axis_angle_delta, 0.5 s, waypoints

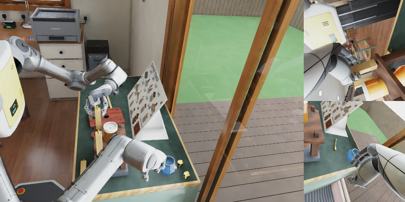R 623 -298 152, 0 0 -100, 70 71 0, 40, tips 14 22 134, 25 78 136, 7 78 135, -11 44 71. L 438 -11 219, 2 -92 -38, 100 3 -3, 18, tips 16 -32 134, 26 -66 135, 7 -67 135, -11 -47 60. Base. Camera 452 -827 866, 22 79 -57, 97 -21 9

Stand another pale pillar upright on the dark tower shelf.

right position: 0.0 0.0 0.0; rotation: -1.00 -0.06 0.01 0.1; gripper: 4.0; thumb: 0.0 0.0 0.0; index: 0.0 0.0 -0.1; middle: 0.0 0.0 0.0; ring: -0.1 0.0 -0.1
left position: 0.0 0.0 -0.7; gripper: 0.3; thumb: 0.4 -3.3 -1.3; index: -0.3 1.6 -0.6; middle: -0.1 1.6 -0.7; ring: 0.0 0.0 0.0
base: 0.0 0.0 0.0
